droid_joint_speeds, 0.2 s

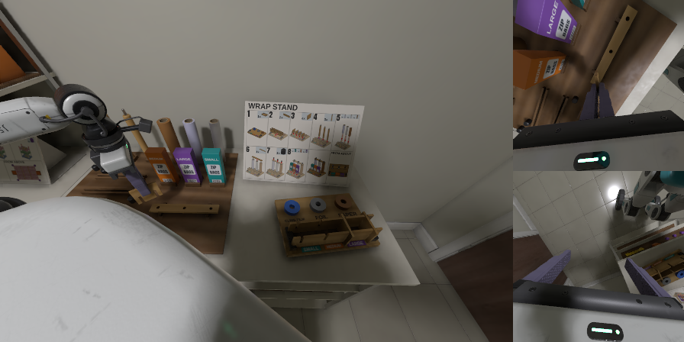R joints -1 116 21 111 -58 97 -152, 340 -390 312, 0 0 -100, 0 100 0, 128. L joints 85 119 -85 128 -89 89 -14, 216 498 128, 0 1 -100, -38 -92 -1, 5. Torso joints 355. Base. Head 34 45. Camera 137 46 526, 59 39 -71, 56 -83 0

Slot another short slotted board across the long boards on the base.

[0.00, 0.00, 0.00, 0.00, 0.00, 0.00, 0.00, 0.00, -0.10, -0.59, 0.22, 0.33, 0.08, 0.09, 1.45, 1.00, 0.000, 0.000, 0.000, 0.00, 0.00, 0.00]
